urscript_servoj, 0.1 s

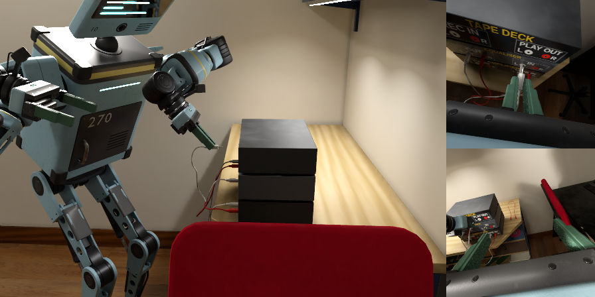R joints 40 54 35 132 -95 78 1, 453 -373 358, 82 47 -34, 50 -87 1, 110. L joints 135 -1 -103 94 -109 98 123, 529 -18 207, 57 32 -76, 50 -87 1, 10. Torso joints 391. Base. Camera 1164 -887 551, -53 78 -32, 83 56 -1
servoj([0.6936, 0.9380, 0.6113, 2.2956, -1.6525, 1.3541, 0.0133]) # right
rq_move(0) # right
servoj([2.3480, -0.0195, -1.7976, 1.6361, -1.8966, 1.7103, 2.1420]) # left
rq_move(231) # left
set_torso([0.391])
set_base([0.000, 0.000, 0.0000])

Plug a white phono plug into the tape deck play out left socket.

servoj([2.3229, -0.0229, -1.8206, 1.6009, -1.9290, 1.6782, 2.1240]) # left
rq_move(255) # left
